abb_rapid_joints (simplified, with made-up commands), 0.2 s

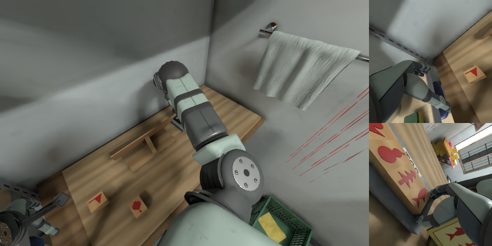R joints 113 30 -17 60 27 -88 127, 396 -497 905, 4 19 -98, -98 21 1, 50, tips 13 7 104, 20 70 105, 5 70 105, -8 36 47. L joints 153 12 56 132 52 -2 24, 411 60 1057, -1 0 -100, -100 -1 1, 81, tips 13 10 103, 18 -89 104, 3 -89 105, -11 -90 102. Torso joints 736. Base. Head -59 49. Camera 95 -69 1467, 34 -56 -75, -85 -52 0
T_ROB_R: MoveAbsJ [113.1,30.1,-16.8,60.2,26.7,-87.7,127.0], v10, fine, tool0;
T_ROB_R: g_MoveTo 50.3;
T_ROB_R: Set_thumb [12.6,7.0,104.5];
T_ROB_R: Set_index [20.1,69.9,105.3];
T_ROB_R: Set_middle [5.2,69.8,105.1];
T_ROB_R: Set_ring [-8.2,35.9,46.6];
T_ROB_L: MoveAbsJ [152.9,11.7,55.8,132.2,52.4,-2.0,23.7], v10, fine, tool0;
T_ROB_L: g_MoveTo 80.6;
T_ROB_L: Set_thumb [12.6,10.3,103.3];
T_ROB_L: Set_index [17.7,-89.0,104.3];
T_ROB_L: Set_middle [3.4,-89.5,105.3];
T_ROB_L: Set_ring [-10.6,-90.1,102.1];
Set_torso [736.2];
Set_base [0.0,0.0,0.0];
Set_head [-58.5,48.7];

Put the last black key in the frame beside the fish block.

T_ROB_R: MoveAbsJ [112.9,30.2,-16.7,60.0,26.7,-87.7,127.0], v10, fine, tool0;
T_ROB_R: g_MoveTo 37.9;
T_ROB_R: Set_thumb [13.0,6.3,104.5];
T_ROB_R: Set_index [20.1,70.3,105.9];
T_ROB_R: Set_ring [-8.2,35.9,46.5];
T_ROB_L: MoveAbsJ [152.9,11.6,55.8,132.1,52.4,-2.0,23.6], v10, fine, tool0;
Set_base [0.0,0.1,0.0];
Set_head [-58.4,48.6];
